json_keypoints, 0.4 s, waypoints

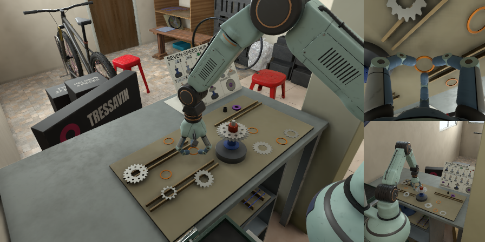R 506 131 869, 1 1 -100, 93 38 1, 36, tips 0 -27 133, 23 13 133, -22 13 132. Base. Camera -4 570 1490, 65 -50 -58, -63 -77 -4
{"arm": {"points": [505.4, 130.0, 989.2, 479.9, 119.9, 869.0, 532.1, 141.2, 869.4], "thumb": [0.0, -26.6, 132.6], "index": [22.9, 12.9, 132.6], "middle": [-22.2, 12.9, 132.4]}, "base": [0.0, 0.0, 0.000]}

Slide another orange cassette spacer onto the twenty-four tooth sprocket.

{"arm": {"points": [463.3, 58.1, 1129.7, 444.4, 50.7, 1009.6, 482.9, 66.5, 1009.8], "thumb": [0.0, -18.7, 128.6], "index": [11.9, 7.8, 126.6], "middle": [-12.2, 6.8, 126.4]}}
